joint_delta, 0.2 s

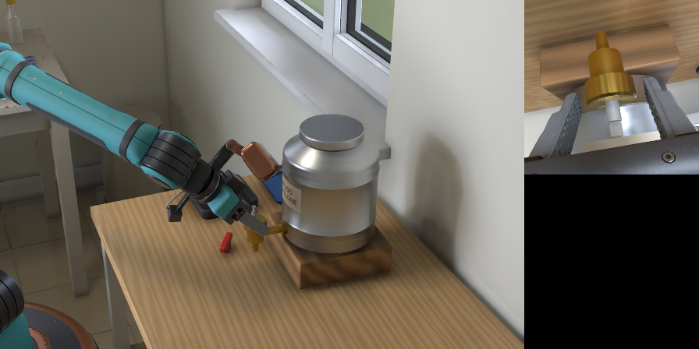R joints 22 -7 113 43 49 -69, 677 -129 962, 63 29 -72, -42 91 0, 60. Camera 767 -1520 1843, -5 87 -49, 100 5 -1

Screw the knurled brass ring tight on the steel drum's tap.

R539570430546733232500
